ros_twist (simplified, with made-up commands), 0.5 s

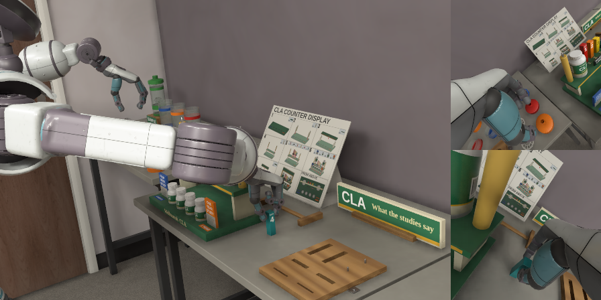R 712 -245 71, 3 0 -100, 100 -1 3, 11, tips 22 37 153, 23 81 155, 9 56 79. L 594 457 331, 0 0 -100, -97 25 0, 48, tips 22 -23 153, 34 -92 155, 9 -92 154. Base. Camera -135 -1506 744, 47 83 -29, 85 -52 -10

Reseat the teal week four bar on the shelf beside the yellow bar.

right_twist: {linear: {x: 0.000, y: 0.000, z: 0.072}, angular: {x: -0.01, y: 0.00, z: 0.30}}
right_gripper: {position: 0.018}
right_thumb: {thumb_x: 0.000, thumb_y: -0.003, thumb_z: 0.000}
right_index: {index_x: -0.001, index_y: 0.000, index_z: 0.000}
right_middle: {middle_x: 0.000, middle_y: -0.003, middle_z: 0.018}
left_twist: {linear: {x: 0.000, y: 0.000, z: 0.000}, angular: {x: 0.00, y: 0.00, z: 0.00}}
left_gripper: {position: 0.049}
left_thumb: {thumb_x: 0.000, thumb_y: 0.000, thumb_z: 0.000}
left_index: {index_x: 0.000, index_y: 0.000, index_z: 0.000}
left_middle: {middle_x: 0.000, middle_y: 0.000, middle_z: 0.000}
cmd_vel: {linear: {x: 0.000, y: 0.000}, angular: {z: 0.000}}
